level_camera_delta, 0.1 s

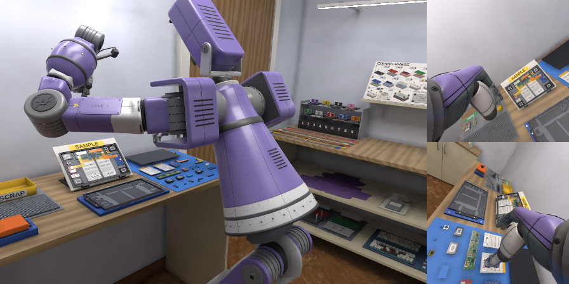R -179 368 1337, 0 100 0, -88 0 -47, 80, tips 15 -2 124, 24 91 126, 6 96 125, -10 40 66. L -435 155 1072, 0 100 0, 70 0 -72, 0, tips 21 -44 80, 17 -46 124, 7 -43 74, -10 -40 66. Base. Camera 1316, 1 25 97, 100 -5 0

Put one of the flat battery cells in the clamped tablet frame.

R486517500500495500485t500508500i500496500m500493500r500500500 L496546477500513500500t501500500i500498501m500500500r500499500 B500500500
